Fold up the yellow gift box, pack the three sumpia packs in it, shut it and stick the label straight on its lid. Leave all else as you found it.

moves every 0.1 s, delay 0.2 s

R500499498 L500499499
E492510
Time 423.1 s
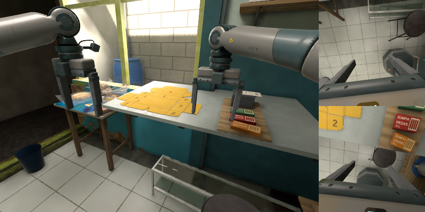C523 R550562377500600500592500460128e583510299 L436554367500600500592500460128e373512315 E524523

E474535
E451567
E433591
R501499499 E429597
E440582
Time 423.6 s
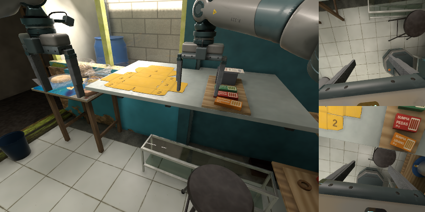C537 R525557385500600500597500476128e570505314 L413549356500600500597500476128e360507294 E514536

E462552
hold
hold
hold
hold
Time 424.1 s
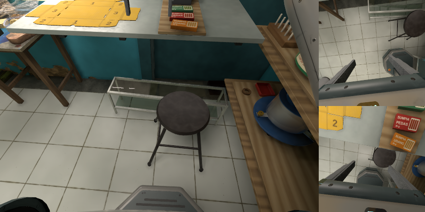C553 R492552390500600500600500496128e550500330 L389543339500600500600500496128e350501267 E502553

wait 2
L502498499
R501497498 L502497499
R501494498e498497501 L501493499e501495502
R501490498e498492501 L501489499e500490501
R501485499e497488501 L501485498e500486501
R501482499e497484501 L501481498e500482501
R501477499e497481501 L501477499e500478502
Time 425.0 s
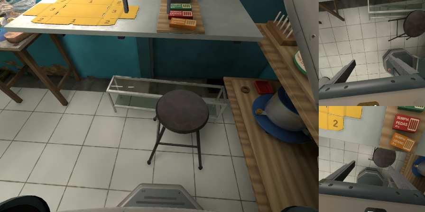C553 R492552390500600500600500496128e551499330 L389543338500600500600500496128e350500267 E502553

R501473499e497476501 L501473499e501474502
R501469499e496474500 L501470499e501471502
R502466499e495472500 L501466499e502469502
R501464498e494472499 L501463499e502468502
R501467498e495473500 L501466499e502470502
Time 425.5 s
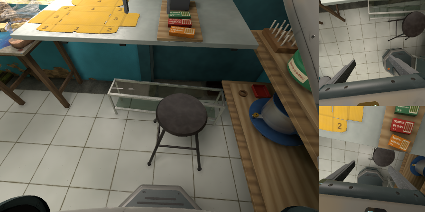C553 R492552390500600500600500496128e550498330 L389543338500600500600500496128e350500267 E502553

R501470498e496474500 L501469499e501472502
R501472499e497475501 L501472499e500473502
R501471499e496474501 L501470499e501472502
R501470499e496474501 L501470498e501471502
R502470498e496473500 L502469498e501471502
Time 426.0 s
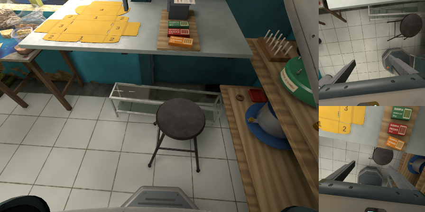C553 R492550390500600500600500496128e550498330 L389542338500600500600500496128e350499267 E502553

R502471498e497475501 L502471498e501472502
R501473498e497476501 L501473499e501473502
R501474499e497476501 L501474499e500474502
R501472499e496475501 L501472499e500473502
R501470499e496474501 L501470499e501471502
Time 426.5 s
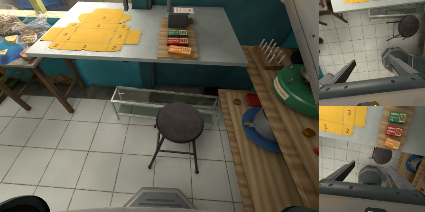C553 R492550390500600500600500496128e550498330 L389541338500600500600500496128e350499267 E502553

R501470498e496474501 L501470499e501471502
R501470498e496474501 L501469499e501471502
R502471498e497474501 L501470499e501472502
R502470499e496474500 L501470499e501471502
R502471499e496475501 L501471498e501472502
